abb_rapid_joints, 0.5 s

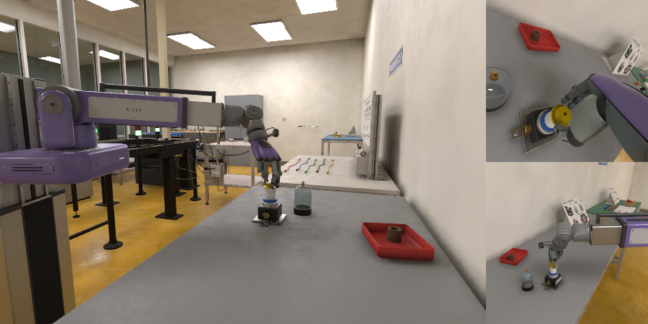R joints -12 86 91 -36 -79 80, 669 30 123, -1 0 -100, 45 -89 -1, 37, tips 14 22 122, 24 73 123, 6 73 123, -9 30 75, -18 31 66. Torso joints 711. Base. Camera 642 -842 312, -7 99 -14, 100 7 -1
MoveAbsJ [-12.1,86.4,91.0,-35.9,-78.6,79.8], vmax, fine, tool0;
g_MoveTo 36.9;
Set_thumb [14.3,21.6,122.4];
Set_index [23.9,73.4,123.1];
Set_middle [6.1,73.5,123.2];
Set_ring [-8.5,30.0,75.2];
Set_little [-17.7,31.3,66.2];
Set_torso [710.6];
Set_base [0.0,0.0,0.0];

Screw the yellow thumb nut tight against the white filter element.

MoveAbsJ [-1.9,85.8,28.3,-2.7,-48.9,4.5], vmax, fine, tool0;
g_MoveTo 36.7;
Set_thumb [14.0,21.0,121.9];
Set_index [23.7,73.6,123.3];
Set_middle [5.9,73.3,123.2];
Set_ring [-8.5,31.2,77.8];
Set_little [-17.6,32.5,70.1];
